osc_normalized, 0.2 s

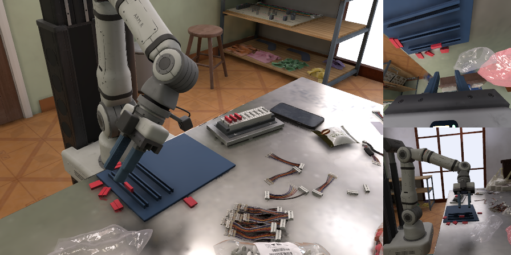R 399 -242 844, -11 -63 -77, 98 -20 3, 38. Camera 871 -530 1271, -58 62 -52, 72 69 1

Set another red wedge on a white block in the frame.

[0.003, 0.005, -0.158, 0.000, 0.000, 0.000, 0.32]
